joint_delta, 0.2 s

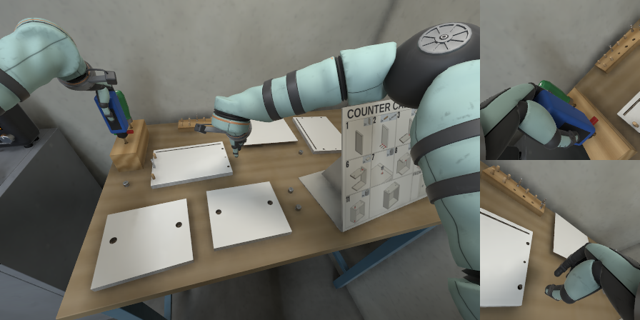R joints 124 46 -115 95 -125 80 -94, 599 -135 77, 0 -1 -100, 86 -51 1, 9, tips 12 24 105, 13 55 105, 5 37 62. L joints 96 47 -56 64 91 -91 64, 706 192 172, 0 0 -100, -100 0 0, 37, tips 13 -14 104, 17 -63 105, 3 -64 105. Torso joints 195. Base. Head -14 32. Camera 180 -21 440, 70 -21 -68, -24 -97 5

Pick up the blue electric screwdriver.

R500498501497501500499499t500500500i500500500m500500500 L505499501496506493499485t501481496i500515497m500509498 B500500500
